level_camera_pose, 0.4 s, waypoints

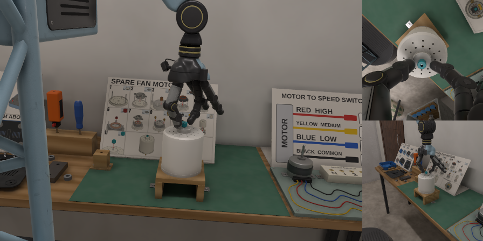R 28 277 852, 0 100 -1, 72 1 70, 27, tips 0 -26 176, 30 124 157, 0 24 178, -30 123 158. Base. Camera 1285, 2 32 95, 100 -6 0
R507569463500600499572501570027t500500500i500500500m500500500r500500500 B500500500

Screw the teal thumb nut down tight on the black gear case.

R507569463503600502571496570027t500499500r500501499
